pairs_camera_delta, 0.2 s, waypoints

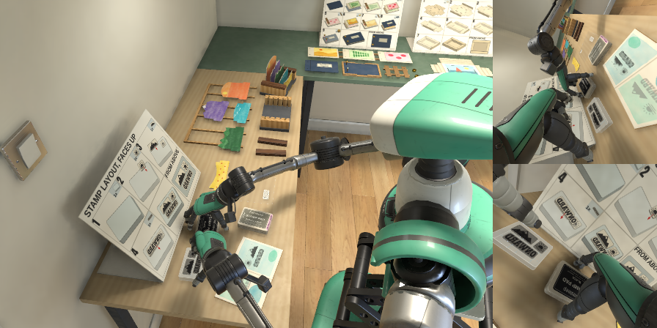R -117 189 1043, 1 71 71, -100 -6 7, 95, tips 15 -8 124, 24 102 125, 7 102 125, -10 40 65, -22 40 59. L -112 238 853, -52 52 68, -12 74 -66, 71, tips 15 12 123, 15 -105 124, 6 -44 74, -10 -40 66, -21 -39 59. Base. Camera 878, 0 -72 -70

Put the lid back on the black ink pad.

R: position x=+1 y=-7 z=-6 rotation rx=+0.1 ry=-0.7 rz=-0.3 grip=+1 index index_x=+0 index_y=+0 index_z=+0 middle middle_x=+0 middle_y=+0 middle_z=+0 ring ring_x=+0 ring_y=+0 ring_z=+0 little little_x=+0 little_y=+0 little_z=+0 | L: position x=+21 y=+2 z=-11 rotation rx=+0.0 ry=+0.1 rz=-0.1 grip=-1 thumb thumb_x=+0 thumb_y=+0 thumb_z=+0 index index_x=+0 index_y=-2 index_z=+0 middle middle_x=+0 middle_y=+0 middle_z=+0 ring ring_x=+0 ring_y=+0 ring_z=-1 little little_x=+1 little_y=+0 little_z=-2 | base forward=+0 left=+0 turn_left=+0.0
